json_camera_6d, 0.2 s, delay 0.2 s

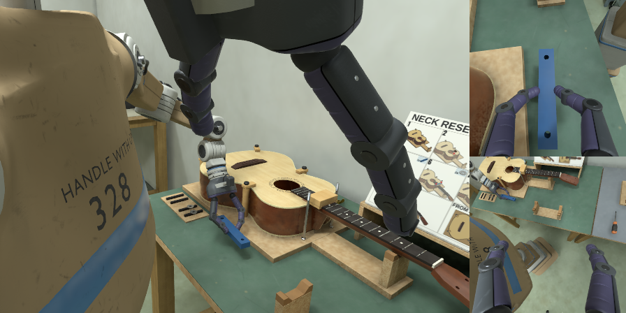R 30 1 220, 24 62 75, 74 38 -55, 126, tips 0 -74 146, 0 74 147. L -11 205 1018, 25 95 -17, -87 14 -48, 21, tips 0 18 145, 0 -20 146. Base. Camera 612, 4 -94 -35
{"right": {"position": [0.030, 0.001, 0.220], "rotation": [0.623, -0.690, 0.368, 0.745, 0.379, -0.549], "gripper": 0.126, "thumb": [0.000, -0.074, 0.146], "index": [0.000, 0.074, 0.147]}, "left": {"position": [-0.011, 0.205, 1.018], "rotation": [0.430, -0.270, -0.861, -0.867, 0.140, -0.477], "gripper": 0.021, "thumb": [0.000, 0.018, 0.145], "index": [0.000, -0.020, 0.146]}, "base": [0.000, 0.000, 0.000]}

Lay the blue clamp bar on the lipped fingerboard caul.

{"right": {"position": [0.030, 0.001, 0.220], "rotation": [0.623, -0.691, 0.367, 0.745, 0.379, -0.549], "gripper": 0.126, "thumb": [0.000, -0.074, 0.146], "index": [0.000, 0.074, 0.147]}, "left": {"position": [0.007, 0.179, 1.011], "rotation": [0.496, -0.285, -0.820, -0.816, 0.169, -0.553], "gripper": 0.006, "thumb": [0.000, -0.008, 0.132], "index": [0.000, 0.019, 0.125]}, "base": [0.000, 0.000, 0.000]}
